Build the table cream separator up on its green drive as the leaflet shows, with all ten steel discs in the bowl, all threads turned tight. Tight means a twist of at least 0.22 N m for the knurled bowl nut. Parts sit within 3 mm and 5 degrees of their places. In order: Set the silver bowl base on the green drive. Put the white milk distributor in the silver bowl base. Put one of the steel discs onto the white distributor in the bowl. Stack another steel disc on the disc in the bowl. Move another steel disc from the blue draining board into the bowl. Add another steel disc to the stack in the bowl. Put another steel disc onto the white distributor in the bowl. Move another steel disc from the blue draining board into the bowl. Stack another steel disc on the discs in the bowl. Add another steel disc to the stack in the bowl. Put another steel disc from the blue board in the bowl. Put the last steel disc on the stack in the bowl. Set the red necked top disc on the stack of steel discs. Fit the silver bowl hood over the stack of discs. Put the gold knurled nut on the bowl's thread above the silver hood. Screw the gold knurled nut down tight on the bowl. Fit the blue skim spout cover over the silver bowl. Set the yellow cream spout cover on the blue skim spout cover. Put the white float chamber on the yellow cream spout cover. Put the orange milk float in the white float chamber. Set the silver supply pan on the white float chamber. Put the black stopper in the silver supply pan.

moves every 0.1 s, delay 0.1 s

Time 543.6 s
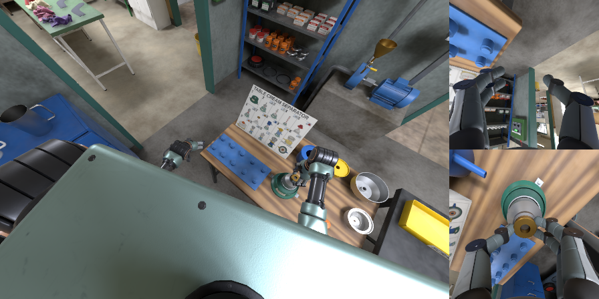C563 R585679302500600497489497401029t500477645i512524647m488522647e555623230 L453688358508580560401500513063t500541646i512461647m488461647e418620252

R500499499501496500500t500498500i500502500m500502500
R500499499500485500500t500497500i500503500m500503500
R500499499500467500500t500496500i500504500m500504500
R499499500500453500500t500496500m500505500
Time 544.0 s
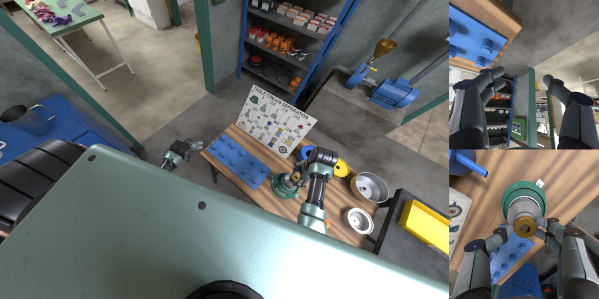C563 R585679302500600498497498400034t500474645i512526647m488525647e555623230 L453688358508580560401500513063t500541646i512461647m488461647e418620252

R499499499500446500500t500497500
R499499499500444500500m500502500
R500499498500445500500
R500499498500444500500
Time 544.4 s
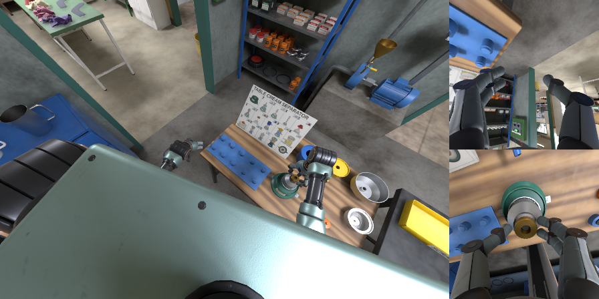C563 R585679302501600498565498424042t500471646i512529647m488529647e554623230 L453688358508580560401500513063t500541646i512461647m488461647e418620252

R500500499500444500500
R500500499500444500500
R500499498500445500500
R500499498500444500500
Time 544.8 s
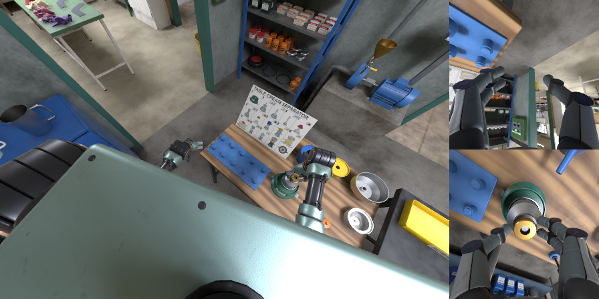C563 R585679302502600499600498497042t500470646i512529647m488529647e554623229 L453688358508580560401500513063t500541646i512461647m488461647e418620252

R500500498500445500500
R500499498500445500500
R500499499500444500500
R501499499500443500500
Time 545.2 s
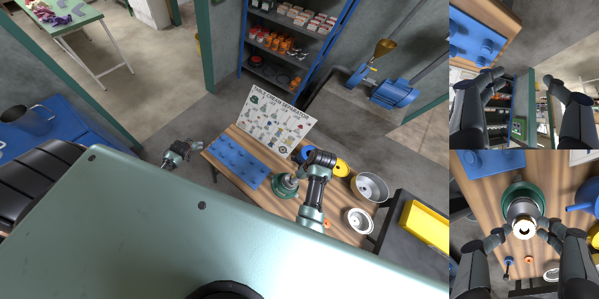C563 R585679302502600501563498577042t500470646i512529647m488529647e554623227 L453688358508580560401500513063t500541646i512461647m488461647e418620252

R501499499500444500500
R500499499500445500500
R500499499500444500500
R500499499500445500500
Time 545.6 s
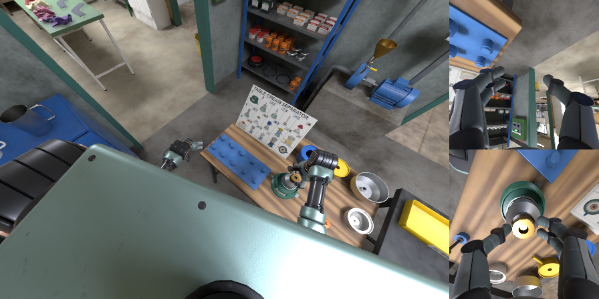C563 R585679302501600502496498600042t500470646i512529647m488529647e555623227 L453688358508580560401500513063t500541646i512461647m488461647e418620252

R501499499500444500500
R501500499500444500500
R501500500500443500500
R500499500500444500500
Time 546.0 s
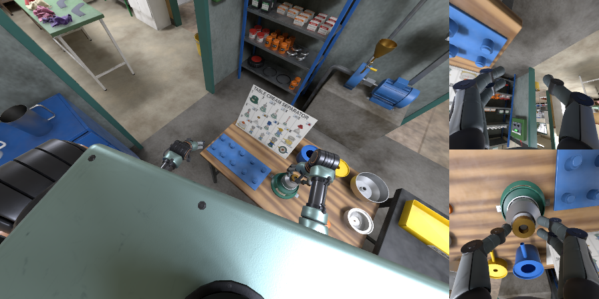C563 R585679302499600502418498558042t500470646i512529647m488529647e556623227 L453688358508580560401500513063t500541646i512461647m488461647e418620252

R500499499500444500500
R500499499500444500500
R500499500500443500500
R499499500500446500500t500504500i500495500m500495500
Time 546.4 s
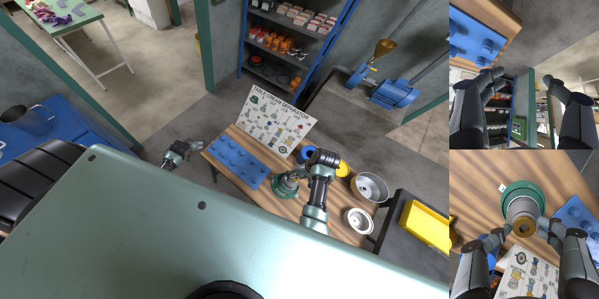C563 R585679302498600500401498489042t500470646i512529647m488529647e557623228 L453688358508580560401500513063t500541646i512461647m488461647e418620252

R499499500500454500500t500505500i500494500
R500499499500462500500t500505500m500495500
R500499499500475500500t500505500i500494500m500494500
R500499499501485500500t500502500i500498499m500498500
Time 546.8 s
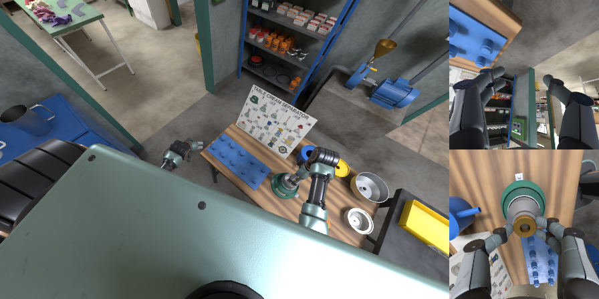C563 R585679302498600498430497429034t500475646i512526647m488525647e556623229 L453688358508580560401500513063t500541646i512461647m488461647e418620252

R500499499501499500500t500507498i500493498m500495499
R500500499500513500500t500514495i500487496m500490497
R501499499500533500500t500519492i500483494m500486495
R500499499500550500500t500516494i500486496m500489496
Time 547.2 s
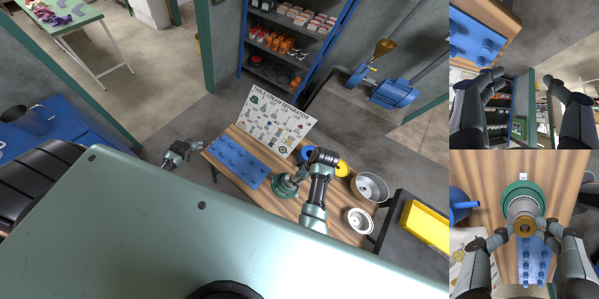C563 R585679302498600499433498426030t500476645i512524647m488522647e556623229 L453688358508580560401500513063t500541646i512461647m488461647e418620252

R500499499500558500500t500512496i500489497m500492497
R500499498500559500500
R499499498500560500500
R499499499500559500500
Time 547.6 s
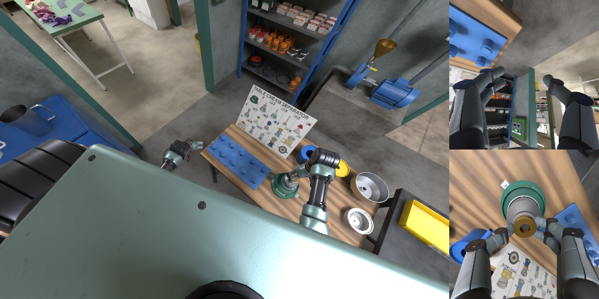C563 R585679302498600501400498506029t500477645i512524647m488522646e556623228 L453687358508580560401500513063t500541646i512461647m488461647e418620252

R499499499500560500500
R498499499500560500500t500515495i500488496m500491497
R498499499500559500500t500516494i500486496m500489497
R498499499500559500500t500518493i500485495m500488496
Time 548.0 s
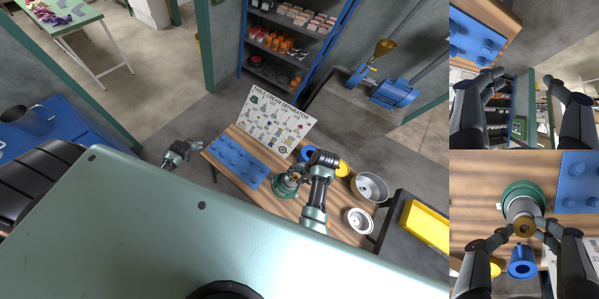C563 R585680302499600502432498573029t500477645i512523647m488521646e556623227 L453687358508580560401500513063t500541646i512461647m488461647e418620252

R498499500501559500500
R498499500501559500500
R498499501500559500500
R498499501500559500500
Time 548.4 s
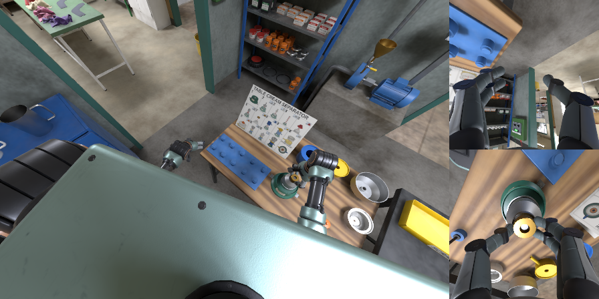C563 R585680302501600502522498598028t500477645i512523646m488521646e554623228 L453687358508580560401500513063t500541646i512461647m488461647e418620252

R498499501501560500500
R499499501501559500500
R499499502501559500500
R499499502500558500500
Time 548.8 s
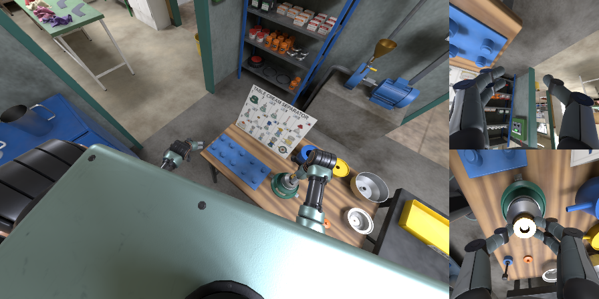C563 R585680302502600500583498555028t500477645i512523646m488521646e554623228 L453687358508580560401500513063t500541646i512461647m488461647e418620253

R500499502500560500500
R500499502501560500500
R500499501501560500500
R501499501500559500500
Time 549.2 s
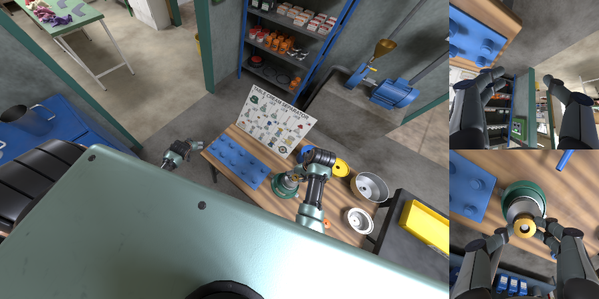C563 R585680302502600499593498463028t500477645i512523646m488521646e554623229 L453688358508580560401500513063t500541646i512461647m488461647e419620252

R501499501500560500500
R501499501500560499500
R501499500500559500500
R501499500500556500500
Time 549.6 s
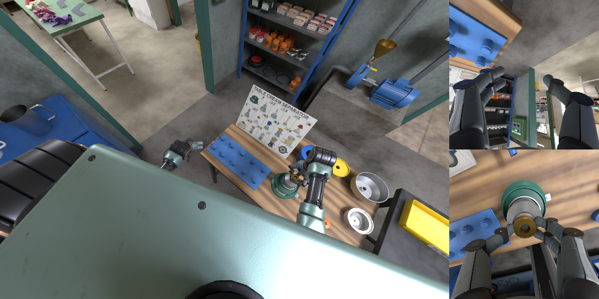C563 R585680302500600497543498410028t500477645i512523646m488521646e555623230 L453688358508580560401500513063t500541646i512461647m488461647e419620252

R501499499500535500500
hold
hold
Rt500513496i500490497m500492498
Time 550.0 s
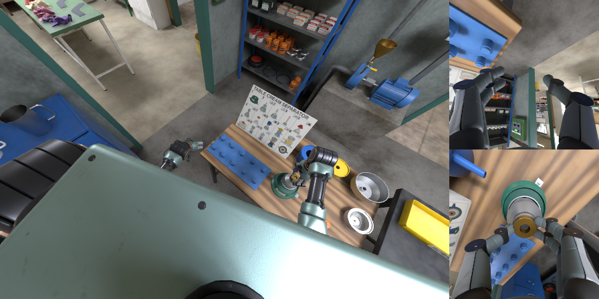C563 R585680302499600497490497400028t500477645i512523646m488521646e556623230 L453687358508580560401500513063t500541646i512461647m488461647e418620252

R500499499501501500500t500509497i500492498m500494498
R500499499501503500500t500503499i500497499m500498499
R500499499500504500500t500499500i500501500m500501500
R500499500500496500500t500498500i500502500m500501500
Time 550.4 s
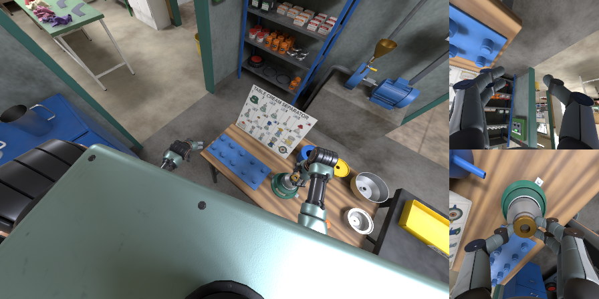C563 R585680302499600498488498401030t500476645i512524647m488523646e556623230 L453688358508580560401500513063t500541646i512461647m488461647e418620252

R500499500500485500500t500497500i500503500m500503500
R500499499500467500500t500496500i500503500m500503500
R500499499500453500500t500497500m500503500
R499499498500447500500
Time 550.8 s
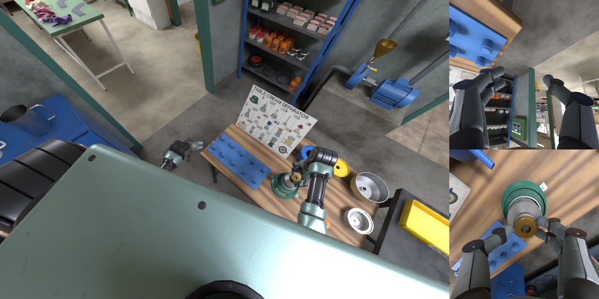C563 R585680302500600498521498402037t500473645i512528647m488526646e556623230 L453688358508580560401500513063t500541646i512461647m488461647e419620252

R499499498500446500500
R499499498501445500500t500499500m500501500
R500499499501445500500m500501500
R500500499500445500500t500499500m500501500
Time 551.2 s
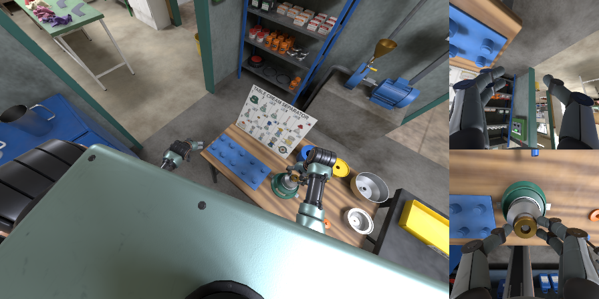C563 R585680302501600499589498455040t500471645i512529647m488528646e554623229 L453688358508580560401500513063t500541646i512461647m488461647e418620252

R500500499500445500500m500501500
R500499498500446500500
R500499498500445500500
R500499498500445500500
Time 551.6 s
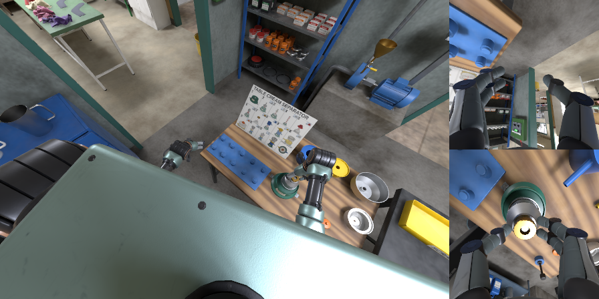C563 R585680302502600500597498523041t500471645i512529647m488528646e554623229 L453688358508580560401500513063t500541646i512461647m488461647e418620252

R500499498500445500500
R501499499500444500500t500499500
R501500499500445500500
R501499499500446500500
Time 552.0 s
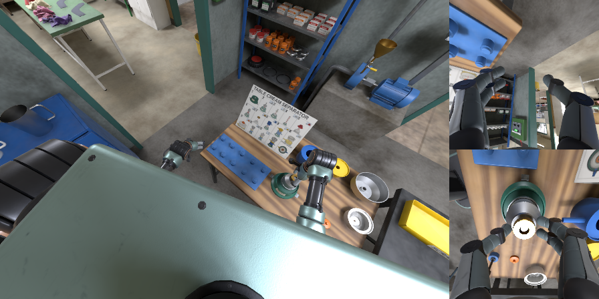C563 R585680302502600501542498591041t500470645i512529647m488528646e554623228 L453688358508580560401500513063t500541646i512461647m488461647e418620252

R500499499500445500500
R500499499500446500500
R500499499500444500500
R500499499500445500500
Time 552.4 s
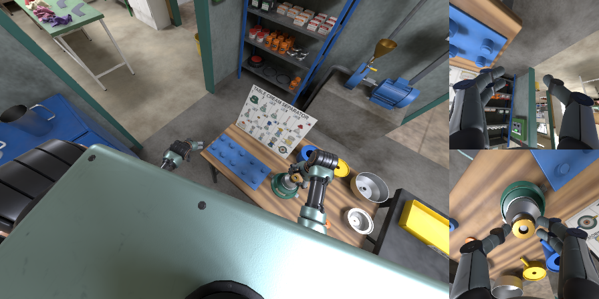C563 R585680302500600502473498596042t500470645i512529647m488528646e555623227 L453688358508580560401500513063t500541646i512461647m488461647e418620252

R501499500500445500500
R501500500500446500500
R500499499500447500500t500503500i500496500m500496500
R500499499500455500500t500510500i500495500
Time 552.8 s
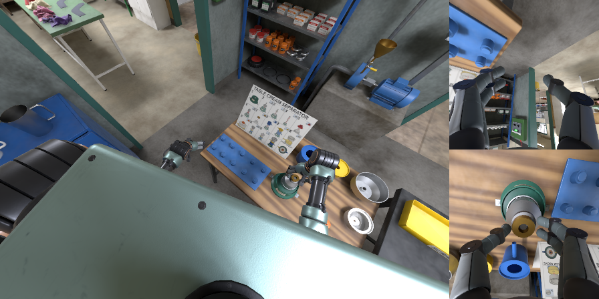C563 R585680302499600501412498548042t500470645i512529647m488528646e556623228 L453688358508580560401500513063t500541646i512461647m488461647e418620252

R500499499500463500500i500495500m500495500
R500500499500475500500t500501500i500495500m500496500
R499499499500485500500t500497500i500499500m500496500
R499499500500499500500t500501500m500501500
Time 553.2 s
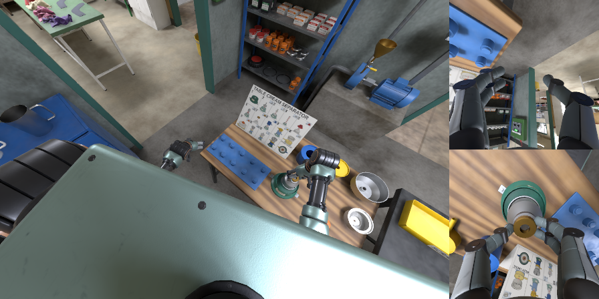C563 R585680302498600501400498502032t500475646i512524647m488523646e556623228 L453687358508580560401500513063t500541646i512461647m488461647e418620252

R500499499500513500500t500511497i500495498m500497499
R500499499500532500500t500517495i500489497m500491497
R499499498500548500500t500518494i500487496m500488497
R499499499501556500500t500517494i500486496m500489497
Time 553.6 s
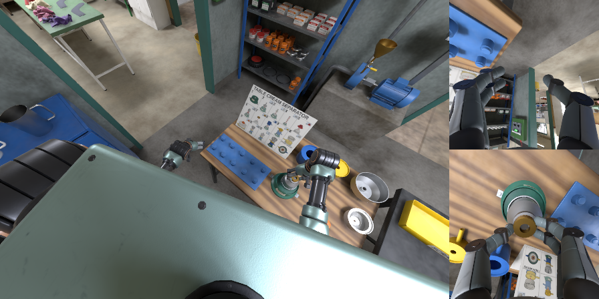C563 R585680302499600501409498541029t500477645i512523646m488521646e556623228 L453687358508580560401500513063t500541646i512461647m488461647e418620252

R498499499501557500500t500519493i500485495m500488496
R498499499500557500500t500520493i500485495
R498499499500557501500
R498499500500557500500
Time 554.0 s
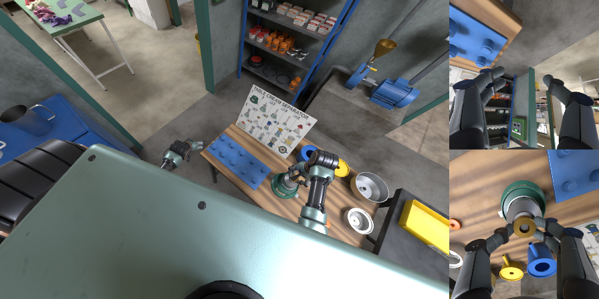C563 R585680302500600502470498595028t500477645i512523646m488521646e555623227 L453687358508580560401500513063t500541646i512461647m488461647e418620252

R498499500500557500500
R498499500501558500500
R498499501501555500500
R499499501500546500500
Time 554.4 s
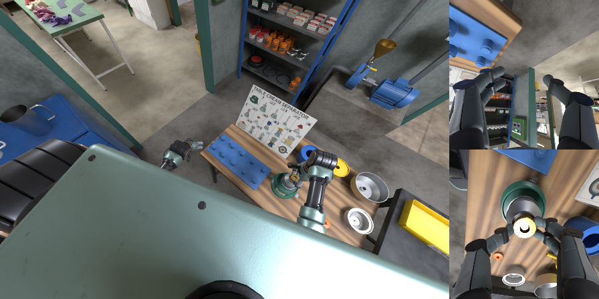C563 R585680302502600502541498591028t500477645i512523646m488521646e554623227 L453687358508580560401500513063t500541646i512461647m488461647e418620252

R499499501500537500500
R499499501501532500500
R499499501501530500500
R500499501500531500500
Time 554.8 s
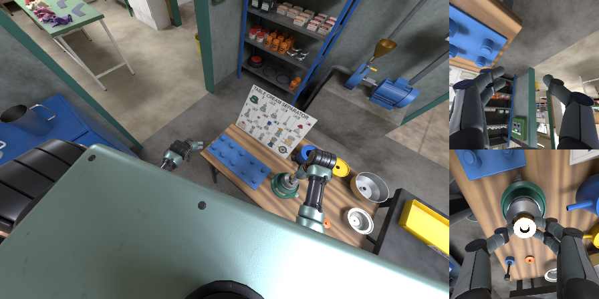C563 R585680302502600500585498552028t500477645i512523646m488521646e554623228 L453687358508580560401500513063t500541646i512461647m488461647e418620253

R500499501500531500500
R499499501500530500500
R499499501501530500500
R500499501501530500500
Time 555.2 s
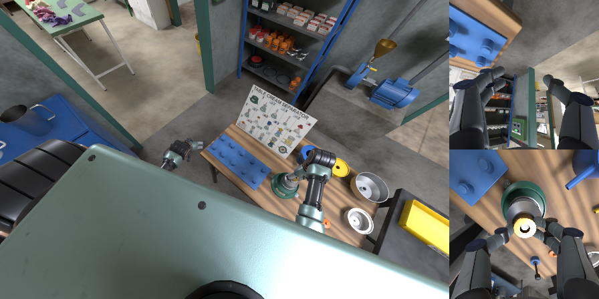C563 R585680302502600499599498510028t500477645i512523646m488522646e554623229 L453688358508580560401500513063t500541646i512461647m488461647e419620252

R500499500500530500500
R500499501500530500500
R500499501500531500500
R500499501500531500500
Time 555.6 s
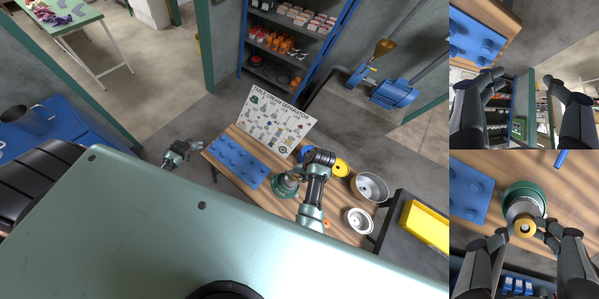C563 R585680302502600498594498467029t500477645i512523646m488523646e554623229 L453688358508580560401500513063t500541646i512461647m488461647e419620252

R501500500500531500500m500485496
R501500500501531500500
R500499500501532500500
R500500500500531500500
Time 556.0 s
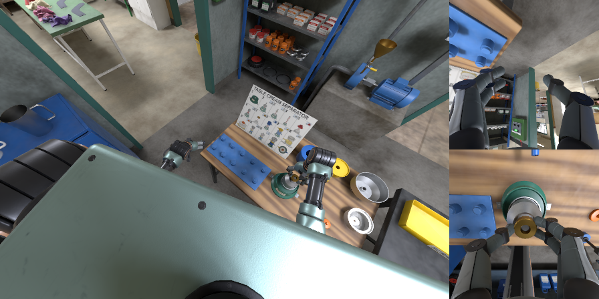C563 R585680302501600499571498430029t500477645i512523646m488524647e555623230 L453687358508580560401500513063t500541646i512461647m488461647e419620252

R500500499499529500500
R498500498500520500500t500518493i500487496m500481494
hold
hold
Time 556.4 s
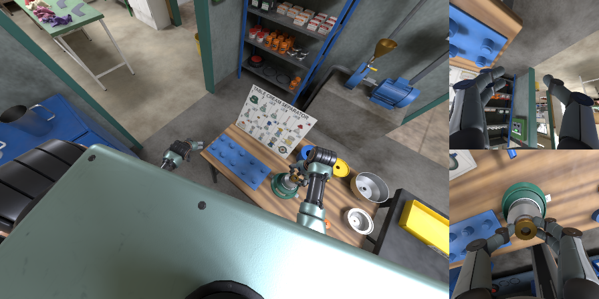C563 R585680302501600498550498413028t500478645i512521646m488525647e555623230 L453688358508580560401500513063t500541646i512461647m488461647e418620252

hold
R499500499500510500500
R500500499500520500500
R500500499500525501500
